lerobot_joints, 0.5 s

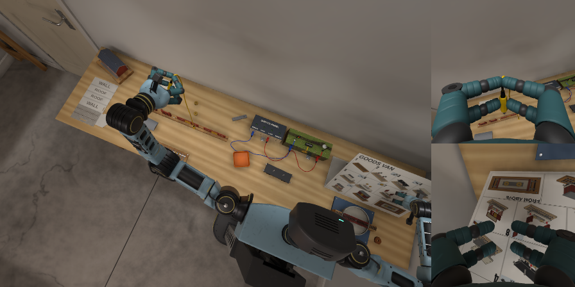R joints 80 103 -89 111 64 -64 -75, 411 -573 179, 34 -34 -88, 5 94 -34, 21, tips 19 -19 109, 19 19 109, -19 19 109, -19 -18 109. L joints 108 82 -24 82 87 -111 71, 342 539 656, 89 -10 -45, -21 -96 -20, 0, tips 19 5 111, 19 -7 111, -19 -11 108, -19 12 108. Torso joints 790. Base. Camera 46 277 1294, 23 9 -97, 39 -92 1
{"right_j1.pos": 79.6, "right_j2.pos": 103.5, "right_j3.pos": -89.4, "right_j4.pos": 110.8, "right_j5.pos": 63.9, "right_j6.pos": -64.1, "right_j7.pos": -75.1, "right_grip.pos": 19, "right_thumb_x.pos": 18.6, "right_thumb_y.pos": -19.0, "right_thumb_z.pos": 109.3, "right_index_x.pos": 18.6, "right_index_y.pos": 18.6, "right_index_z.pos": 109.1, "right_middle_x.pos": -18.6, "right_middle_y.pos": 18.6, "right_middle_z.pos": 109.2, "right_ring_x.pos": -18.6, "right_ring_y.pos": -18.4, "right_ring_z.pos": 109.0, "left_j1.pos": 108.5, "left_j2.pos": 82.1, "left_j3.pos": -23.9, "left_j4.pos": 81.5, "left_j5.pos": 87.1, "left_j6.pos": -111.1, "left_j7.pos": 70.6, "left_grip.pos": 0, "left_thumb_x.pos": 18.6, "left_thumb_y.pos": 4.7, "left_thumb_z.pos": 110.8, "left_index_x.pos": 18.6, "left_index_y.pos": -7.2, "left_index_z.pos": 110.9, "left_middle_x.pos": -18.6, "left_middle_y.pos": -10.7, "left_middle_z.pos": 108.4, "left_ring_x.pos": -18.6, "left_ring_y.pos": 12.3, "left_ring_z.pos": 108.3, "t1.pos": 790.0, "forward.pos": 0.0, "left.pos": 0.0, "turn_left.pos": 0.0}

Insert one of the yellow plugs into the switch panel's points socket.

{"right_j1.pos": 79.5, "right_j2.pos": 103.2, "right_j3.pos": -89.5, "right_j4.pos": 110.6, "right_j5.pos": 63.8, "right_j6.pos": -64.2, "right_j7.pos": -75.0, "right_grip.pos": 19, "right_thumb_x.pos": 18.6, "right_thumb_y.pos": -19.1, "right_thumb_z.pos": 109.2, "right_index_x.pos": 18.6, "right_index_y.pos": 18.7, "right_index_z.pos": 109.0, "right_middle_x.pos": -18.6, "right_middle_y.pos": 18.9, "right_middle_z.pos": 109.1, "right_ring_x.pos": -18.6, "right_ring_y.pos": -18.9, "right_ring_z.pos": 108.9, "left_j1.pos": 110.9, "left_j2.pos": 115.2, "left_j3.pos": -50.7, "left_j4.pos": 106.8, "left_j5.pos": 124.5, "left_j6.pos": -81.4, "left_j7.pos": 49.6, "left_grip.pos": 0, "left_thumb_x.pos": 18.6, "left_thumb_y.pos": -0.5, "left_thumb_z.pos": 106.7, "left_index_x.pos": 18.6, "left_index_y.pos": 0.0, "left_index_z.pos": 105.8, "left_middle_x.pos": -18.6, "left_middle_y.pos": -7.8, "left_middle_z.pos": 106.6, "left_ring_x.pos": -18.6, "left_ring_y.pos": 9.4, "left_ring_z.pos": 106.6, "t1.pos": 790.3, "forward.pos": -0.1, "left.pos": 0.1, "turn_left.pos": 0.0}
